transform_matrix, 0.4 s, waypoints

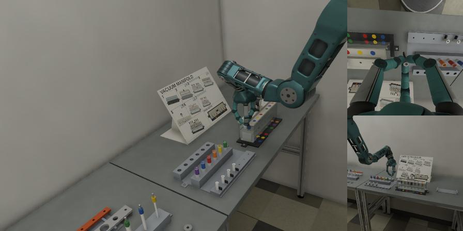R 465 28 152, -1 1 -100, 6 100 1, 6, tips 0 -9 152, 10 6 152, -11 6 152. Base. Camera -323 682 674, 84 -36 -41, -45 -88 -15
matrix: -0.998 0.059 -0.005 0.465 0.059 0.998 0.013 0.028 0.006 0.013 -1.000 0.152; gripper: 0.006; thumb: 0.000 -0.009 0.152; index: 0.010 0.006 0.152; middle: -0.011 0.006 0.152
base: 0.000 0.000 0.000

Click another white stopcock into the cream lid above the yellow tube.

matrix: -0.971 0.241 0.000 0.519 0.241 0.971 0.011 -0.045 0.002 0.010 -1.000 0.184; gripper: 0.000; thumb: 0.000 0.003 0.145; index: -0.005 -0.003 0.142; middle: 0.005 -0.003 0.143
